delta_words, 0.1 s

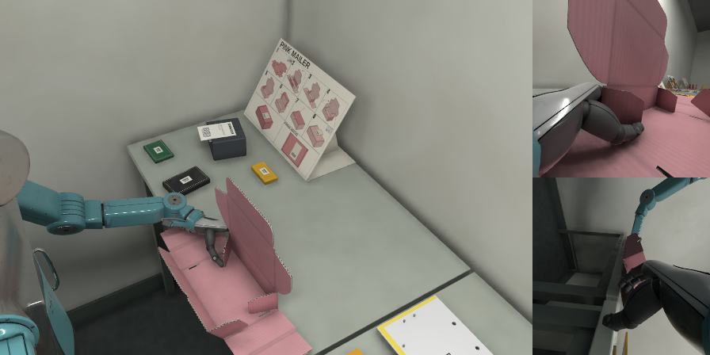R -8 1036 475, 56 59 58, -56 -25 79, 59, tips 15 9 124, 21 84 125, 4 83 125. L -86 1028 838, 38 51 -77, -89 42 -16, 42, tips 34 -24 123, 20 -83 125, 4 -78 125. Base. Camera 1037, 0 66 75, 100 0 0

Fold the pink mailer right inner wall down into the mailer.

R left 1 up 32 away 12 tipaway 2 ccw 4 tipleft 4 open 1t501501500i500500500m499501500 L left 3 down 13 near 3 tipaway 2 open 9t481511502i501504500m500501500 B500500500
